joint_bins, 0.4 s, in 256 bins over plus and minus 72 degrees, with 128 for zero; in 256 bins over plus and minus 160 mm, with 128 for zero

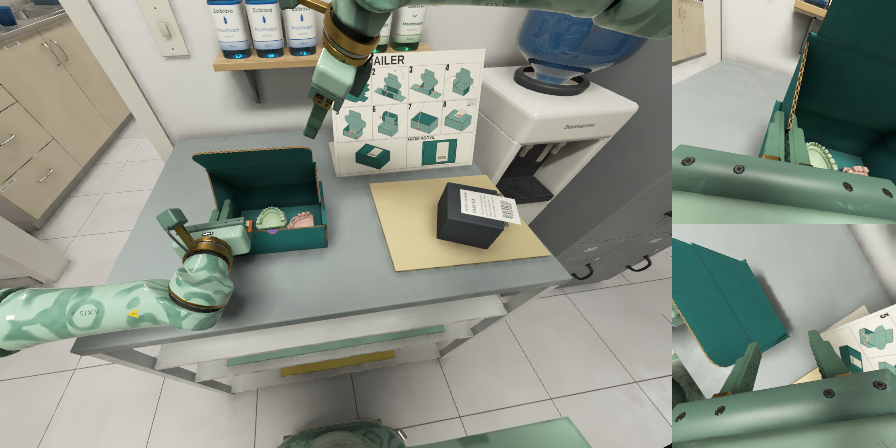R joints 131 24 -103 89 125 -74 12, 599 -34 258, 35 33 -88, 91 -33 24, 59. L joints 75 45 -96 128 10 -106 133, 561 165 102, 99 3 -16, 4 -100 5, 2. Torso joints 225. Base. Head -8 50. Camera 193 -11 454, 64 -9 -77, -14 -99 0

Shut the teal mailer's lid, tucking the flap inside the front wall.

122 92 137 83 152 99 102 145 128 128 128 128 128 128 128 7 128 128 128 128 128 128
